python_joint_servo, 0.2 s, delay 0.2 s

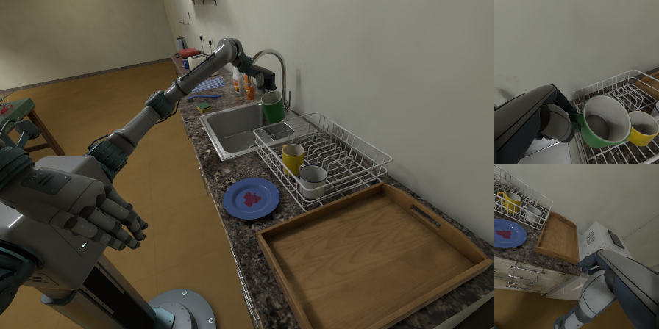R joints 156 59 83 123 74 117 -157, 354 -133 314, 0 1 -100, 100 4 0, 93, tips 15 -10 122, 21 103 119, 4 105 123, -13 105 119, -28 101 98. L joints 126 72 81 64 -59 -89 54, 593 523 258, 20 -36 -91, -88 -48 0, 0, tips 11 -47 120, 17 -54 120, 6 -36 75, -8 -28 64, -17 -31 57. Torso joints 764. Camera 633 -332 593, -15 78 -61, 99 11 -11
right.servo_j([2.720, 1.033, 1.444, 2.146, 1.284, 2.046, -2.737])
right.gripper.move(0.093)
right.move_thumb(0.015, -0.010, 0.122)
right.move_index(0.021, 0.103, 0.119)
right.move_middle(0.004, 0.105, 0.123)
right.move_ring(-0.013, 0.105, 0.119)
right.move_little(-0.028, 0.101, 0.098)
left.servo_j([2.208, 1.263, 1.406, 1.119, -1.026, -1.550, 0.949])
left.gripper.move(0.000)
left.move_thumb(0.011, -0.047, 0.120)
left.move_index(0.017, -0.054, 0.120)
left.move_middle(0.006, -0.036, 0.075)
left.move_ring(-0.008, -0.028, 0.064)
left.move_little(-0.017, -0.031, 0.057)
torso.move(0.764)

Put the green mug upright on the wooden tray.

right.servo_j([2.720, 1.036, 1.444, 2.148, 1.283, 2.046, -2.739])
left.servo_j([2.211, 1.263, 1.397, 1.153, -1.037, -1.538, 0.985])
left.move_thumb(0.025, -0.078, 0.101)
left.move_index(0.022, -0.027, 0.107)
left.move_middle(0.006, -0.035, 0.074)
left.move_little(-0.016, -0.031, 0.058)
